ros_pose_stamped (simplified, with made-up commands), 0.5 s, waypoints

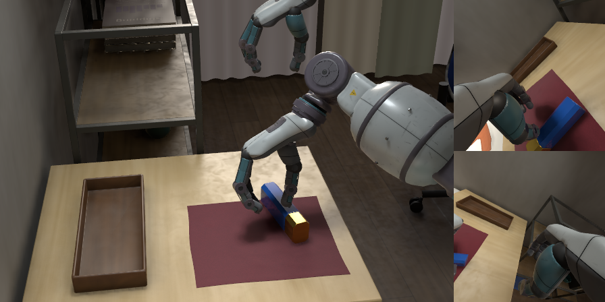R 601 20 237, 0 0 -100, 100 0 0, 60, tips 21 18 153, 30 98 155, 6 98 154. L 610 292 74, -5 26 -97, -97 -24 -2, 39, tips 22 -26 153, 30 -85 155, 6 -85 154. Camera 615 1312 757, 6 -87 -49, -100 -6 -2
right_pose: {position: {x: 0.6012, y: 0.0199, z: 0.2372}, orientation: {x: -0.707, y: -0.707, z: 0.000, w: 0.000}}
right_gripper: {position: 0.0595}
right_thumb: {thumb_x: 0.0213, thumb_y: 0.0183, thumb_z: 0.1531}
right_index: {index_x: 0.0297, index_y: 0.0981, index_z: 0.1547}
right_middle: {middle_x: 0.0059, middle_y: 0.0984, middle_z: 0.1542}
left_pose: {position: {x: 0.6096, y: 0.2919, z: 0.0736}, orientation: {x: -0.780, y: 0.611, z: 0.098, w: 0.087}}
left_gripper: {position: 0.0385}
left_thumb: {thumb_x: 0.0221, thumb_y: -0.0261, thumb_z: 0.1535}
left_index: {index_x: 0.0298, index_y: -0.0848, index_z: 0.1548}
left_middle: {middle_x: 0.0057, middle_y: -0.0853, middle_z: 0.1543}

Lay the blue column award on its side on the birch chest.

right_pose: {position: {x: 0.6009, y: 0.0198, z: 0.2372}, orientation: {x: -0.708, y: -0.707, z: 0.000, w: 0.000}}
right_gripper: {position: 0.0606}
right_thumb: {thumb_x: 0.0214, thumb_y: 0.0179, thumb_z: 0.1531}
right_index: {index_x: 0.0297, index_y: 0.0983, index_z: 0.1548}
right_middle: {middle_x: 0.0059, middle_y: 0.0987, middle_z: 0.1543}
left_pose: {position: {x: 0.5846, y: 0.2607, z: 0.0819}, orientation: {x: -0.820, y: 0.572, z: 0.007, w: 0.003}}
left_gripper: {position: 0.0637}
left_thumb: {thumb_x: 0.0211, thumb_y: -0.0161, thumb_z: 0.1531}
left_index: {index_x: 0.0299, index_y: -0.0994, index_z: 0.1548}
left_middle: {middle_x: 0.0057, middle_y: -0.0997, middle_z: 0.1543}
